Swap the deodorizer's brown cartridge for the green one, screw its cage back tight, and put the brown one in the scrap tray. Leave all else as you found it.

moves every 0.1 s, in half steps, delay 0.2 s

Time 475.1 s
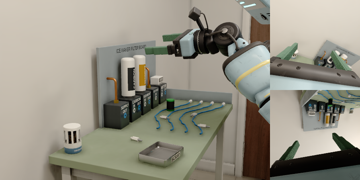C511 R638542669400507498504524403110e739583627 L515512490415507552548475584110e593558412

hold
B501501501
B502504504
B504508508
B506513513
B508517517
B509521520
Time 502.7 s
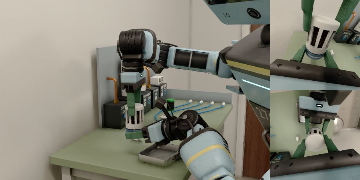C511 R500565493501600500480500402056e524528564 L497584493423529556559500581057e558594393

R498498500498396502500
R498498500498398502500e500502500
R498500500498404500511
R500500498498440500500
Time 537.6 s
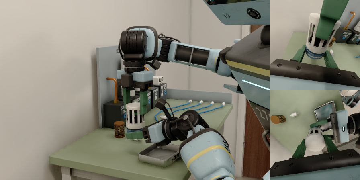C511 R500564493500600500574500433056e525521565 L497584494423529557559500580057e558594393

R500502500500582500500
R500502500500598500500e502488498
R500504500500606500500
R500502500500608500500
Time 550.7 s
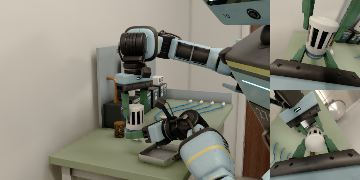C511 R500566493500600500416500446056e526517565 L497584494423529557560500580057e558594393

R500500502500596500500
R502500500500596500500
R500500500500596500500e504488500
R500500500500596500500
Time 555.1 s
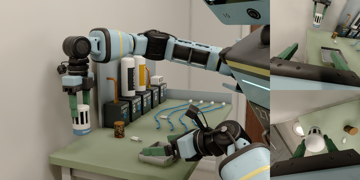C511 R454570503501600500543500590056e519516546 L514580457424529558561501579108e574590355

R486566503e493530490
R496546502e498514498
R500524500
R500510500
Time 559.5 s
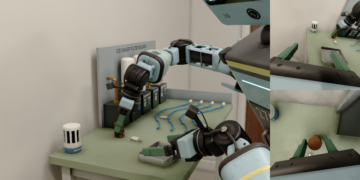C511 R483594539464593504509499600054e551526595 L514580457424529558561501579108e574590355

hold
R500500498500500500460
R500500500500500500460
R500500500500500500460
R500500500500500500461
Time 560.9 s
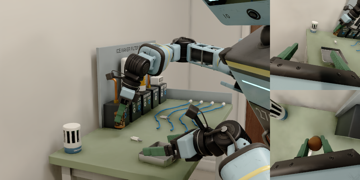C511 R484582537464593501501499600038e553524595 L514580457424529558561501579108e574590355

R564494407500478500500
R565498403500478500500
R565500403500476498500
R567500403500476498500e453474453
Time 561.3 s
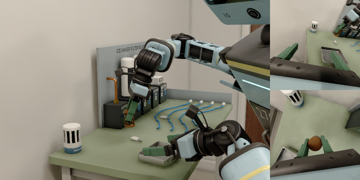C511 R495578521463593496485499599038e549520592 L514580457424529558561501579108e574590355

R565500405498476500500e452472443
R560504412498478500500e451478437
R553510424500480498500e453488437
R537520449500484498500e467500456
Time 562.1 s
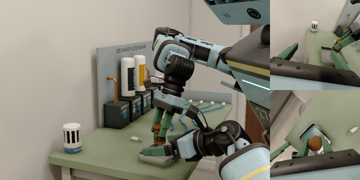C511 R517582488467593485456499590038e531514571 L514580457424529558561501579108e574590355

hold
R498516500
R498532500
R500540498
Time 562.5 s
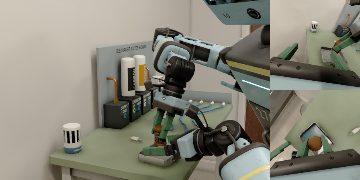C511 R518583487467593484455500589038e531514571 L514580457424529558561501579108e574590355

R500538496
R500530498
R500520500
hold
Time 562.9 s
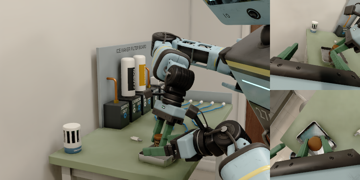C511 R517590487467593484455500589038e529519570 L514580457424529558561501579108e574590355

hold
R500502500502500500516
hold
R500502500500500500500
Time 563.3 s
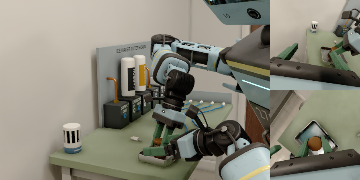C511 R517593487467593484455500589038e528521570 L514580457424529558561501579108e574590355

hold
hold
hold
R496482498
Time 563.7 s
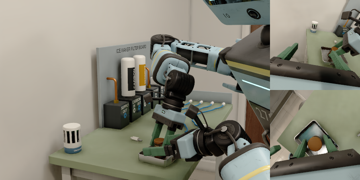C511 R517593487467593484455499589054e528521569 L514580457424529558561501579108e574590355

R492460497500500500517
R485438493e510462503
R481422489500500500540e512454499
R477416488500500500528e514450497
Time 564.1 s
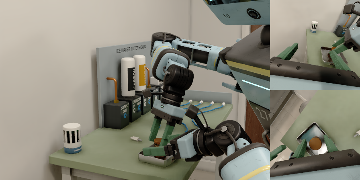C511 R516587486467593484455499589063e529518570 L514580457424529558561501579108e574590355

R477422490500500500525
R481442491
R490464495
R494482498
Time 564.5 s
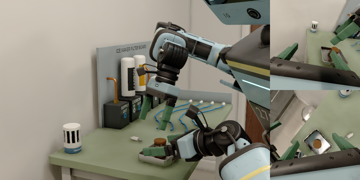C511 R512570484467593484455499589110e531509569 L514580457424529558561501579108e574590355

hold
hold
hold
hold
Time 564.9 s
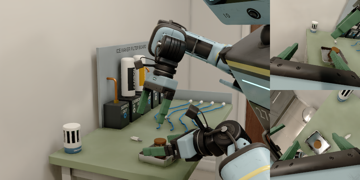C511 R511567484467593484455499589110e532507569 L514580457424529558561501579108e574590355

hold
hold
hold
hold
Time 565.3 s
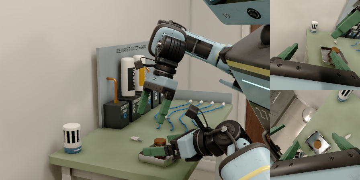C511 R511567484467593484455499589110e532507569 L514580457424529558561501579108e574590355

hold
hold
hold
hold
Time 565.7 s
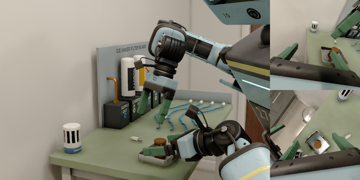C511 R511567484467593484455499589110e532507569 L514580457424529558561501579108e574590355

done
